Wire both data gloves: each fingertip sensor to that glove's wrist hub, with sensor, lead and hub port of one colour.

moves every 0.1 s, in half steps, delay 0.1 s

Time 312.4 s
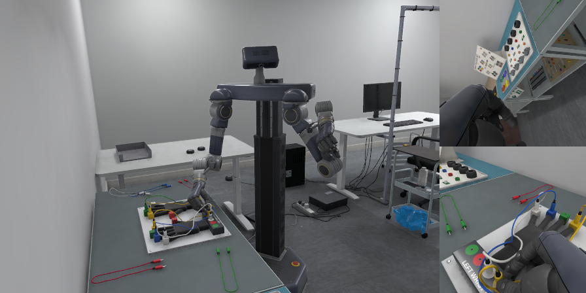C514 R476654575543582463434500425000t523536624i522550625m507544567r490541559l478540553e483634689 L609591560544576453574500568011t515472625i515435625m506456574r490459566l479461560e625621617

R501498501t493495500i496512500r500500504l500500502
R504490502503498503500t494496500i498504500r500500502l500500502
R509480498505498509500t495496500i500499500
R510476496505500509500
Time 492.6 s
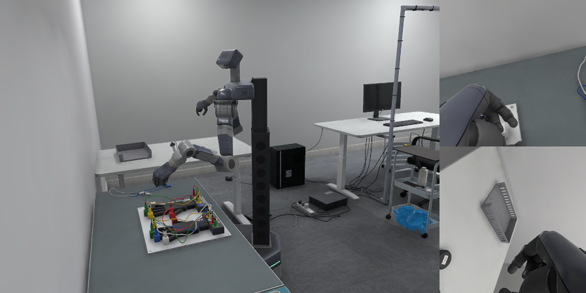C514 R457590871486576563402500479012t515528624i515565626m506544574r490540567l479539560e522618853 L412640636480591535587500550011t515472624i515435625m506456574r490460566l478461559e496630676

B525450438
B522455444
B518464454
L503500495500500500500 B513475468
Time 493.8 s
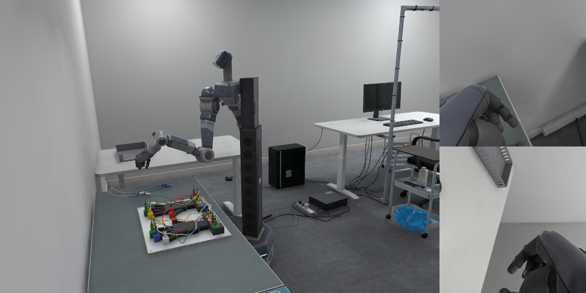C514 R479591916502577564400500504012t515528624i515565626m506544574r490540567l479539560e538618882 L378639699490592538596500527011t515472624i515435625m506456574r490460566l478461559e469630716

hold
hold
L502500496493496498500
L503500495488490495500
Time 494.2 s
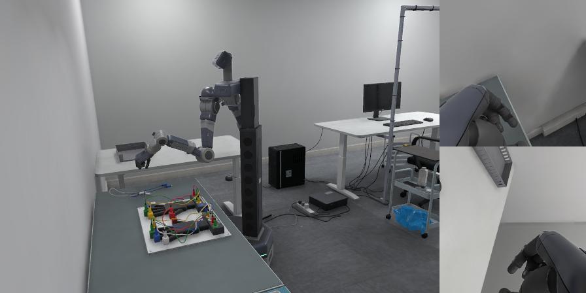C514 R480591916502577564400500504012t515528624i515565626m506544574r490540567l479539560e538618882 L378639699490592538596500526011t515472624i515435625m506456574r490460566l478461559e469630716

L503500492483486493500
L502502487478482493500
L504504483475480490500
L502502482474480489500
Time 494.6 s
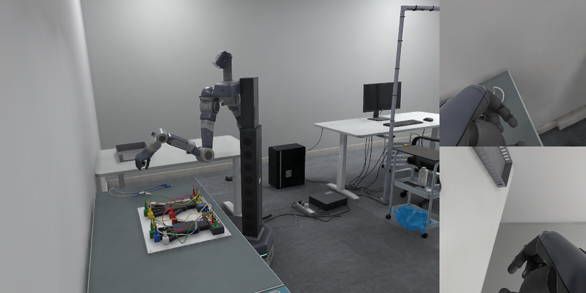C514 R479591916502577564400500504012t515528624i515565626m506544574r490540567l479539560e538618882 L378640697491596525593500536011t515472624i515435625m506456574r490460566l478461559e469630718

L501502480474480489500
L501504480474478486500
L502504482475478484500
L501504480475480484500
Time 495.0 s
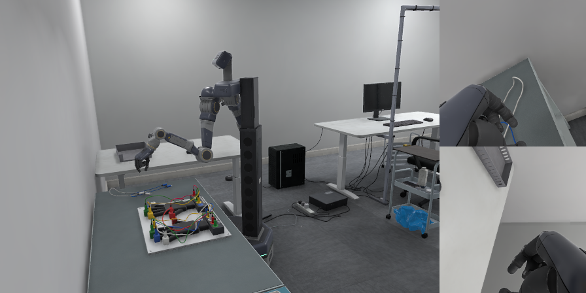C514 R479591916502577564400500504012t515528624i515565626m506544574r490540567l479539560e538618882 L379641692498600504586500551011t515472624i515435625m506456574r490460566l478461559e467630718

L500506479477480483500
L501506477477478483500
L503506479477478480500
L501506477479478479500
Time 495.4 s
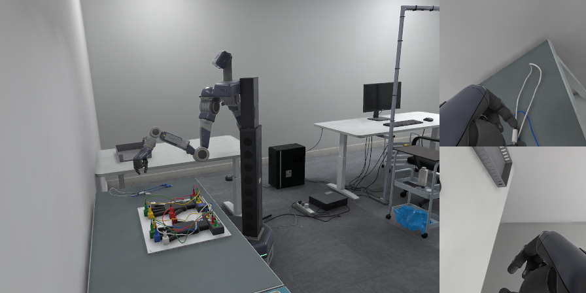C514 R479591916502577564400500504012t515528624i515565626m506544574r490540567l479539560e538618882 L379642687510599489578499563011t515472624i515435625m506456574r490460566l478461559e463628716

L498508477480480480500
L498508477481480479500
L501510477481480476500
L501510477481480476500e460474482
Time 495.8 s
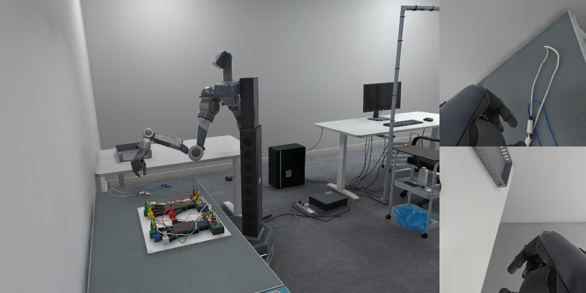C514 R479591916502577564400500504012t515528624i515565626m506544574r490540567l479539560e538618882 L379644682527593476567500575011t515472624i515435625m506456574r490460566l478461559e455624712

L500512476483478478500
L501512475484478476500
L501514475486480475500
L501514475486480475500
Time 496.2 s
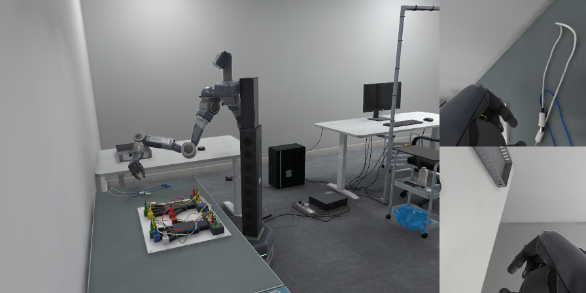C514 R479591916502577564400500504012t515528624i515565626m506544574r490540567l479539560e538618882 L380646676548583470553500585011t515472624i515435625m506456574r490460566l478461559e445618710

L503518476487480474500
L504522475489480475500
L507530475490480477500
L511536479493482480500
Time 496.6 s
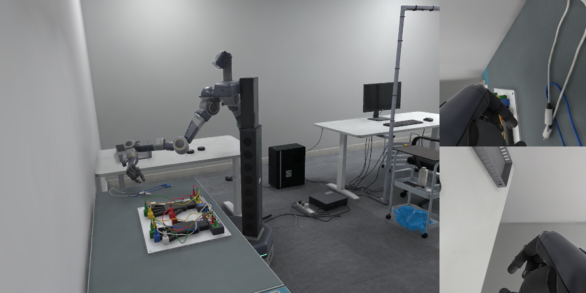C514 R479591916502577564400500504012t515528624i515565626m506544574r490540567l479539560e538618882 L381650670570566472537500593011t515472624i515435625m506456574r490460566l478461559e433611711

L516538485495488486500
L516536491498494491500
L512522495
hold
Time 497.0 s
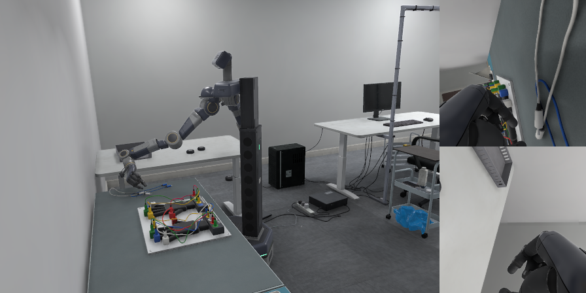C514 R479591916502577564400500504012t515528624i515565626m506544574r490540567l479539560e538618882 L384658667580556477528500596011t515472624i515435625m506456574r490460566l478461559e424604716

hold
hold
L509510498499500501500t500496499i500503499
L514522495497502503500t501491498i501509498m500501498r500500499l501500499
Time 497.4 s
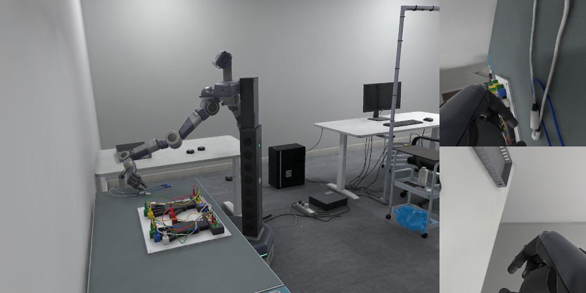C514 R479591916502577564400500504012t515528624i515565626m506544574r490540567l479539560e538618882 L384659667580556477528500596011t515472624i515435625m506456574r490460566l478461559e424604716

L517526495t500496499i500504499m500501500r499500500l501500500
L513528496497500500500t501492498i501508498m500500498r500499498l500500498
L509524498t499505501i499495501m500500502r500500501l500500501
L504518502
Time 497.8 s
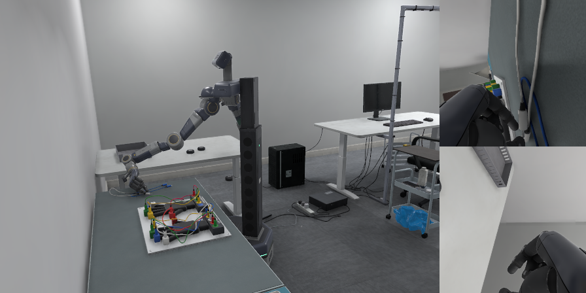C514 R480591916502577564400500504012t515528624i515565626m506544574r490540567l479539560e538618882 L387664665579556475528502596001t515465623i516441624m506457573r490460565l479461559e425606716

L503514500m500500502
L501510499t500502501
hold
Lt502501501i500498501
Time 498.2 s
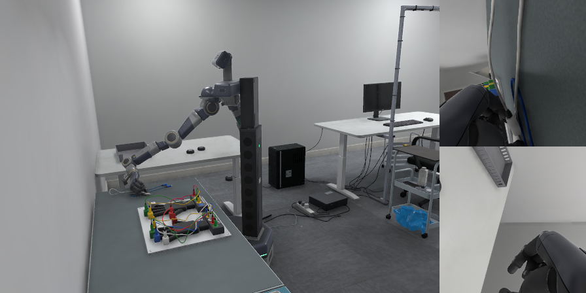C514 R480591916502577564400500504012t515528624i515565626m506544574r490540567l479539560e538618882 L387667665580555475528503596007t513469624i515438625m506457575r490460566l479461560e423604719

hold
Lt503502501
Lt502496500i500502500
L506510500t502494500i501504500
L507512502
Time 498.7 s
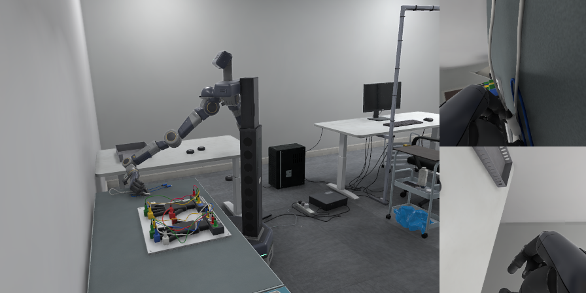C514 R480591916502577564400500504012t515528624i515565626m506544574r490540567l479539560e538618882 L387667666579555475528503596006t513469625i515438625m506457575r490460566l479461560e422603719

Lt502493500i501506500
L507512499t502494500i501507500
Lt502493499i501508499
Lt502495498i501507498
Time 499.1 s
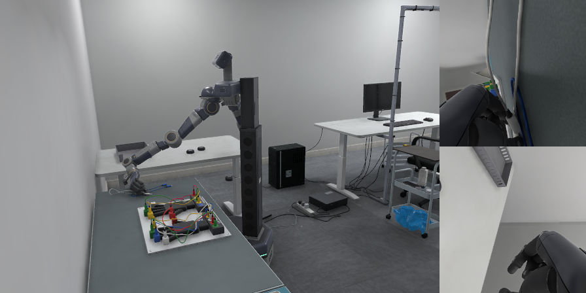C514 R480591917502577564400500504012t515528624i515565626m506544574r490540567l479539560e538618882 L387667666579555474528504596001t513464625i515439627m506457575r490460566l479461560e423604719

Lt502489496i502512496m500500498r500499498l500500498
Lt503484494i503518493m500500497r500500497
Lt503483494i504519493m500500497r500500497l501500497
Lm500500497r500500497
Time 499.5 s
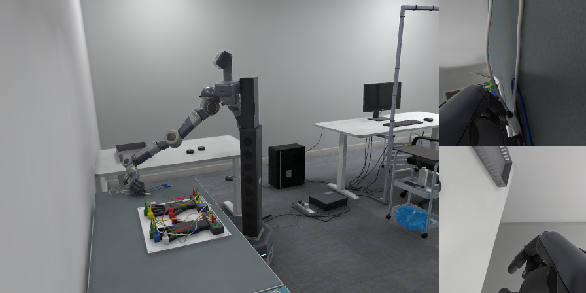C514 R480591916502577564400500504012t515528624i515565626m506544574r490540567l479539560e538618882 L387667666579555474529504596000t514462624i515440626m506456574r490460565l479461559e423604719

Lm500500497r500500497l501499497
Li503519493m500500497r500500497
Lm500500497r500500497l500500498
Lm500500497r500500497l500500498
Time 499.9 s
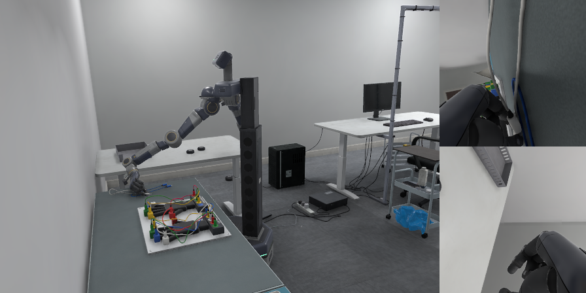C514 R480591916502577564400500504012t515528624i515565626m506544574r490540567l479539560e538618882 L387667665579555474529504596000t514461624i516440626m506456569r490460561l479460555e423604719

Le510512505
Lm500500497r500499498l500499498
Le505510512
hold
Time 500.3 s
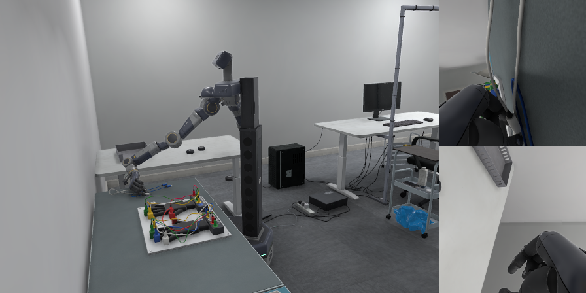C514 R480591916502577564400500504012t515528624i515565626m506544574r490540567l479539560e538618882 L387667666579555474529504596000t514461624i515440626m506456566r491460558l479460553e423605720

Lm500499498r499499499l500499499e502506514
hold
Le502504514
Lm500500499r500499499
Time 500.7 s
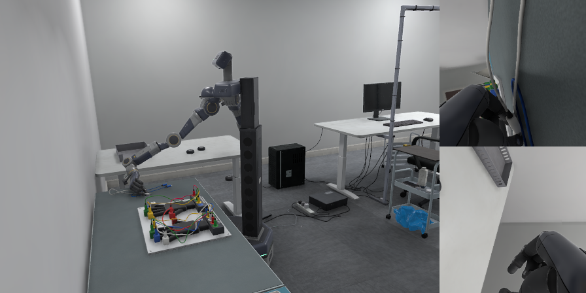C514 R480591916502577564400500504012t515528624i515565626m506544574r490540567l479539560e538618882 L387667666579555474528504596000t514461624i515440626m506455564r490458557l478459552e423606722

Le501504516
hold
Le499502514
L507500502
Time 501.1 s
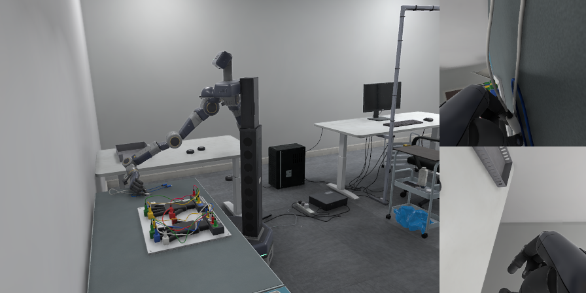C514 R480591916502577564400500504012t515528624i515565626m506544574r490540567l479539560e538618882 L387667666579555474528504596000t514461624i515440626m506455563r490458556l478458551e422606725

L504484502503502500500
L496458501501504499500
L487430504500508497500t502489496i502515495r500499499
L478412506500514497500t501493498i500510497
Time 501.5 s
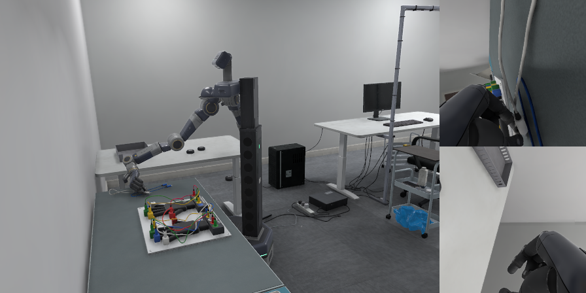C514 R479591916502577564400500504012t515528624i515565626m506544574r490540567l479539560e538618882 L386663666579555474530503595000t514461624i517440626m506455563r490458556l478458551e425611729

L471404507499518496500r500499500
L466400507497520494500t502492498m500500501r500500501
L467400508497522494500t502491497
L468398507497524494500
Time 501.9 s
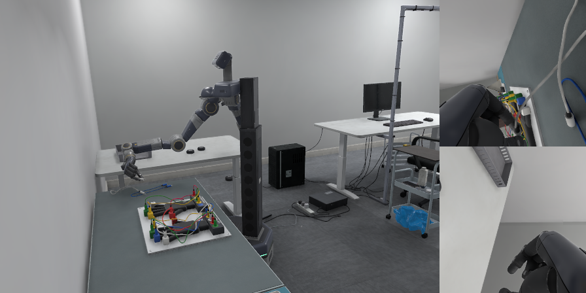C514 R480591916502577564400500504012t515528624i515565626m506544574r490540567l479539560e538618882 L381645667577553465540502591000t514463625i516441626m506455563r490457556l478458551e427613732

L471398507497524494500e489490512
L474398507497524494500
L477396507497524494500
L478396506497524494500e484484509
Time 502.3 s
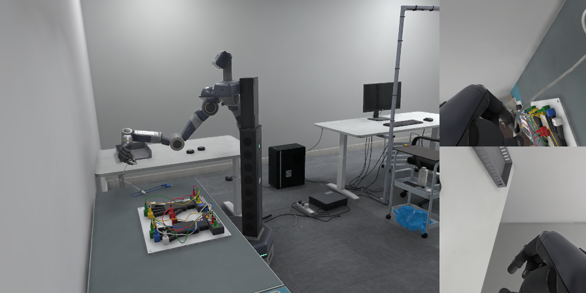C514 R479591916502577564400500504012t515528624i515565626m506544574r490540567l479539560e538618882 L373620668570549449558501581000t514463625i516441626m506455564r490457556l478458551e425611734

L481396506496524496500e481480509
L484396506496522496500e480478505
L486396505496522496500
L489394502496522496500
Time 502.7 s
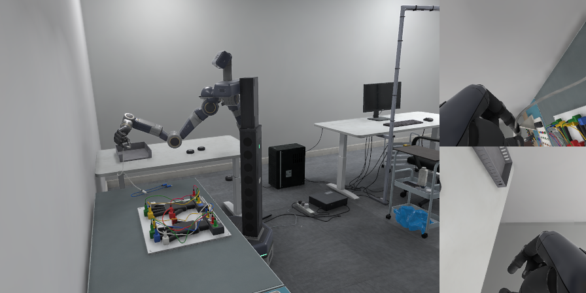C514 R479591916502577564400500504012t515528624i515565626m506544574r490540567l479539560e538618882 L367596669562545436572501569000t514463625i516441626m506455564r490457556l478458551e421607735

L491394502497522497500
L493394504497520497500
L494392503496520496500
L497394503495520497500
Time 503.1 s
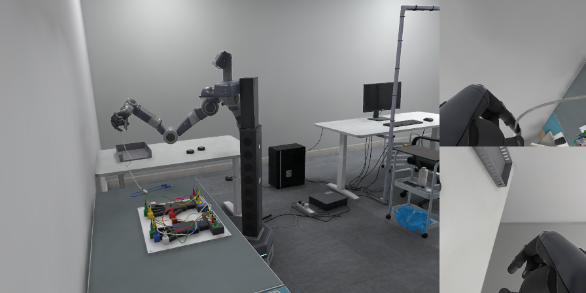C514 R479591916502577564400500504012t515528624i515565626m506544574r490540567l479539560e538618882 L364573670551542425582500557000t514463625i516441626m506455564r490457556l478458551e416599735

L499394501496520498500
L499394501496518498500
L500394500496518498500t502490497i502510497m500500501r500500501l500500501
L501394501496518498500i502509497
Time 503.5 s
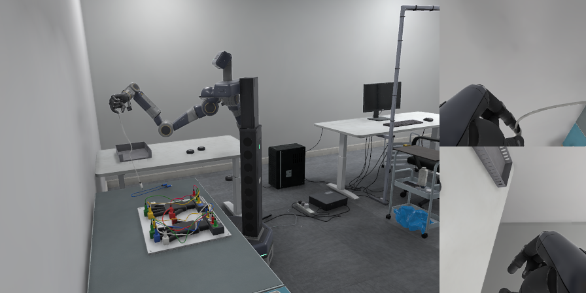C514 R479591916502577564400500504012t515528624i515565626m506544574r490540567l479539560e538618882 L363549670540538417590500544000t514463625i516441626m506455564r490457556l478458551e410588734

L501392501497518500500i502510497
L503396500497516500500i501509497
L506402500497516500500t502489497i501510497
L506418500497514500500t502487496i502512496m500500499r500500499l501500499
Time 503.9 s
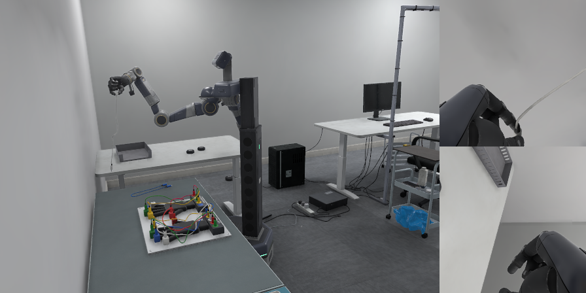C514 R479591916502577564400500504012t515528624i515565626m506544574r490540567l479539560e538618882 L362526670529536411595500531000t514463625i516441626m506455564r490457557l478458552e405571732

L503438500497510500500t502486495i502513495
L503464500t502487496
Lt501491497i500509497m500500499
L501498499
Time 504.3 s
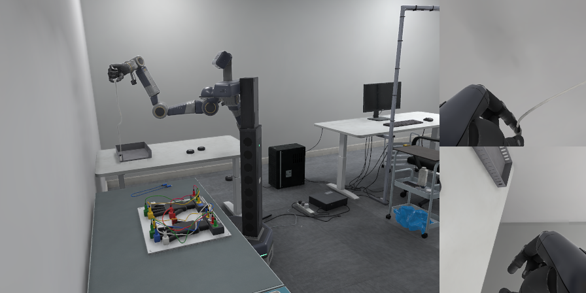C514 R480591916502577564400500504012t515528624i515565626m506544574r490540567l479539560e538618882 L362512670523535409597500524000t514463625i516441626m506455564r490457557l479458551e405560732

Lm500500501
Ll500500501
hold
hold
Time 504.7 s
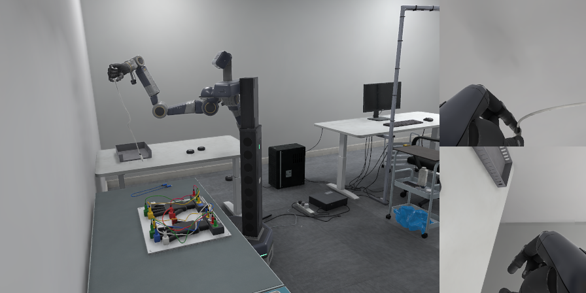C514 R479591916502577564400500504012t515528624i515565626m506544574r490540567l479539560e538618882 L362511670523534409597500524000t514463625i516441626m507455564r490457557l479458551e405560732

hold
hold
hold
hold
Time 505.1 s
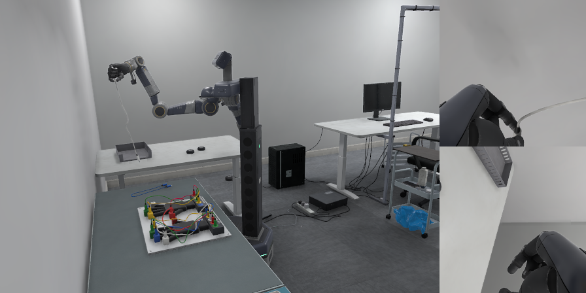C514 R479591916502577564400500504012t515528624i515565626m506544574r490540567l479539560e538618882 L362511670523534409597500524000t514463625i516441626m507455564r490457557l478458552e405560732

hold
hold
hold
hold
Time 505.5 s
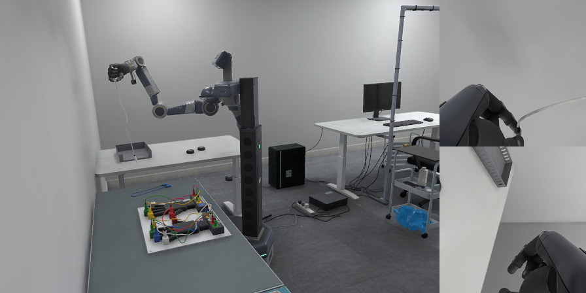C514 R479591916502577564400500504012t515528624i515565626m506544574r490540567l479539560e538618882 L362511670523534409597500524000t514463625i516441626m507455564r490457557l478458552e405560732

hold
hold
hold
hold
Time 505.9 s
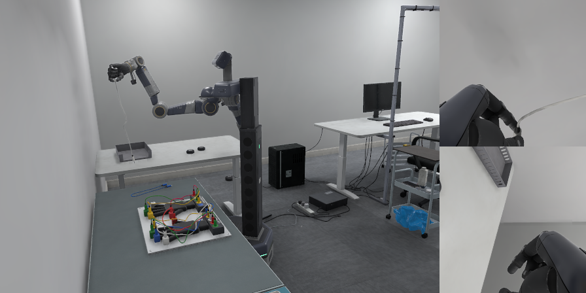C514 R479591916502577564400500504012t515528624i515565626m506544574r490540567l479539560e538618882 L362512670523534409597500524000t514463625i516441626m507455564r490457557l478458552e405560732

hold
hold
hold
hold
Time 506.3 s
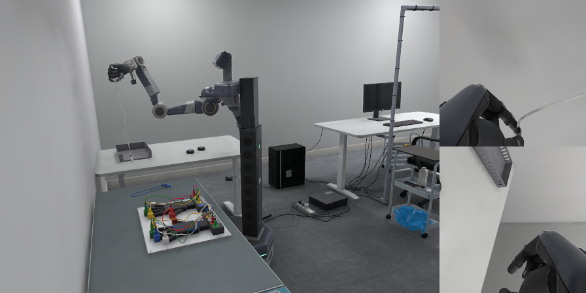C514 R479591916502577564400500504012t515528624i515565626m506544574r490540567l479539560e538618882 L362512670523534409597500524000t514463625i516441626m507455564r490457557l478458552e405560732

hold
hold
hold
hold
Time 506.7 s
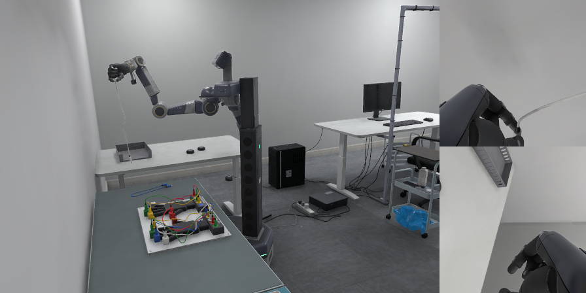C514 R479591916502577564400500504012t515528624i515565626m506544574r490540567l479539560e538618882 L362511670523534409597500524000t514463625i516441626m507455564r490457557l478458552e405560732

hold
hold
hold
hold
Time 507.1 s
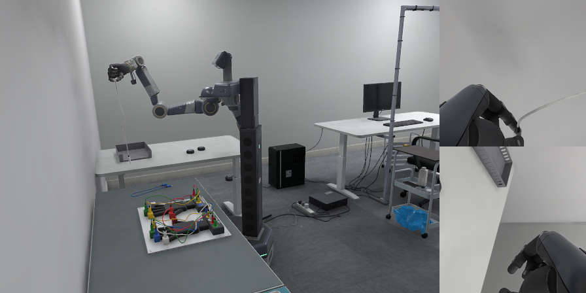C514 R479591916502577564400500504012t515528624i515565626m506544574r490540567l479539560e538618882 L362512670523534409597500524000t514463625i516441626m507455564r490457557l478458552e405560732

L490518498500494500500
L476540497500488500500
L462560496500482500500
L456572496503476500500
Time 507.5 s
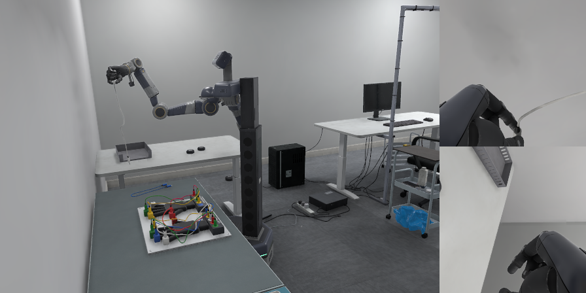C514 R480591916502577564400500504012t515528624i515565626m506544574r490540567l479539560e538618882 L360514670526534410596500527000t514463625i516441626m507455564r490457557l478458552e405562732

L459576496508472503500
L466574495512470508500
L476566494515470511500t502489497i501510497
L485558495515472511500t502487496i502512496m500500499l500500499
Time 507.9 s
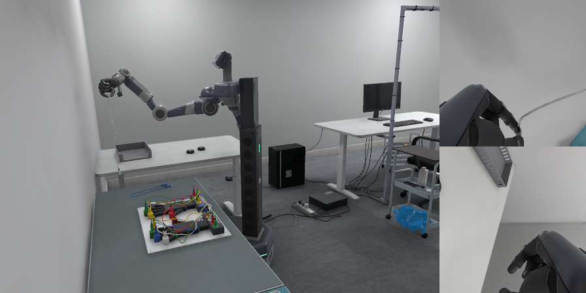C514 R479591916502577564400500504012t515528624i515565626m506544574r490540567l479539560e538618882 L351533670544540419588500548000t514463625i516441626m507455564r490457557l478458552e405564732

L492552497515476511500t502486496i502513496
L499546496515478511500t502491497i501509497
L505540493512480511500
L509538489511480512500t502490497i502510497
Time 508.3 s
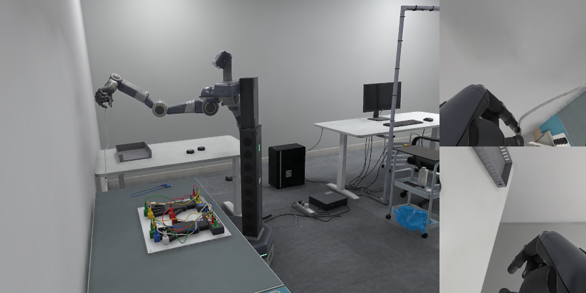C514 R479591916502577564400500504012t515528624i515565626m506544574r490540567l479539560e538618882 L348545669555552434577500564000t514463625i516441626m507455563r490457557l478458551e405557731

L511536488511480512500t502490497i502509497
L513534488511480512500m500500501l501500501
L516534485511480512500
L519532483511480512500
